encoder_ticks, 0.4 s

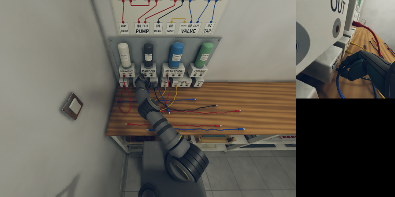R joints -42 77 -44 48 -6 59 138, 661 104 886, 53 -4 -85, -8 -100 1, 4, tips 7 31 104, 23 44 104, 5 52 107. Torso joints 571. Base. Head 0 52. Camera 12 159 1537, 62 0 -79, 0 -100 0
1574,2919,1546,2599,1982,2718,3613,4,7,31,104,23,44,104,5,52,107,571,0,0,2048,2047,2641

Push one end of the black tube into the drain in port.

1594,2940,1551,2559,1985,2728,3610,0,17,65,84,16,29,97,4,31,95,571,0,0,2048,2047,2641
